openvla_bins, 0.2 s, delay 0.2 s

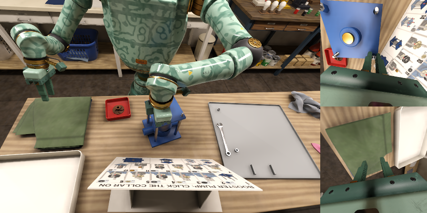R -450 -46 595, -15 82 56, 14 57 -81, 38. L -7 55 542, -7 58 81, 20 80 -56, 12. Base. Camera 660, 8 -59 -81

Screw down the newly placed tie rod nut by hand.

128 128 128 128 128 128 88 128 128 128 121 177 197 0 128 128 128
